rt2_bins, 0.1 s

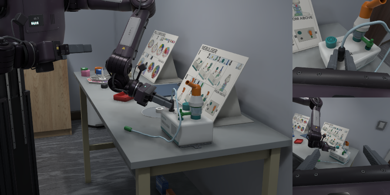R 464 -218 1157, 24 97 -7, 94 -22 26, 110. L 531 205 911, 90 26 -36, 28 -96 0, 16. Base. Camera 1159 -995 1312, -50 82 -27, 86 51 -1

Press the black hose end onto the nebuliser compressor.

0 128 128 128 128 128 128 0 128 128 126 128 128 128 235 128 128 128
